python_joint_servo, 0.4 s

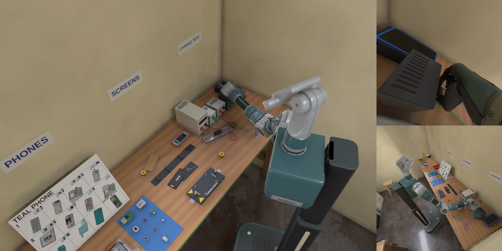R joints 17 37 26 66 -17 -90 80, 377 -687 38, 2 -9 -100, -46 -89 7, 0, tips 15 38 106, 19 53 108, 7 45 63, -10 43 56, -22 42 51. Torso joints 718. Base. Camera 125 632 1226, 29 -63 -72, -93 -35 -7
arm.servo_j([0.295, 0.652, 0.459, 1.153, -0.294, -1.564, 1.395])
arm.gripper.move(0.000)
arm.move_thumb(0.015, 0.038, 0.106)
arm.move_index(0.019, 0.053, 0.108)
arm.move_middle(0.007, 0.045, 0.063)
arm.move_ring(-0.010, 0.043, 0.056)
arm.move_little(-0.022, 0.042, 0.051)
torso.move(0.718)
base.move(0.000, 0.000, 0.000)

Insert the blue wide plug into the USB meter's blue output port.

arm.servo_j([0.235, 0.646, 0.495, 1.239, -0.275, -1.585, 1.372])
arm.gripper.move(0.004)
arm.move_thumb(0.018, 0.032, 0.107)
arm.move_index(0.018, 0.062, 0.108)
arm.move_middle(0.007, 0.043, 0.070)
arm.move_ring(-0.010, 0.042, 0.062)
arm.move_little(-0.021, 0.039, 0.058)
base.move(0.001, 0.000, 0.004)
